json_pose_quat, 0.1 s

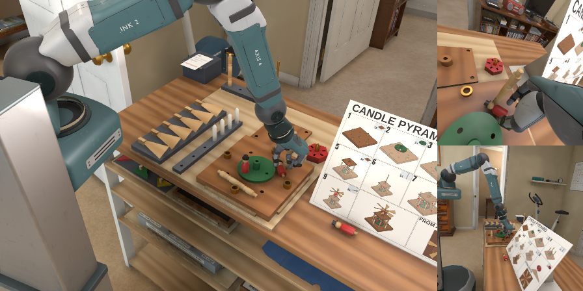R 449 -382 74, 6 29 -96, 39 -89 -24, 15, tips 15 26 124, 15 69 125, 7 43 74. Base. Camera -418 -545 843, 72 30 -63, 38 -92 -1
{"arm": {"position": [0.449, -0.382, 0.074], "rotation": [0.137, -0.970, -0.190, -0.059], "gripper": 0.015, "thumb": [0.015, 0.026, 0.124], "index": [0.015, 0.069, 0.125], "middle": [0.007, 0.043, 0.074]}, "base": [0.000, 0.000, 0.000]}

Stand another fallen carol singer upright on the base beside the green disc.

{"arm": {"position": [0.450, -0.382, 0.070], "rotation": [0.138, -0.970, -0.191, -0.060], "thumb": [0.015, 0.025, 0.124], "index": [0.015, 0.068, 0.125], "middle": [0.006, 0.043, 0.074]}}
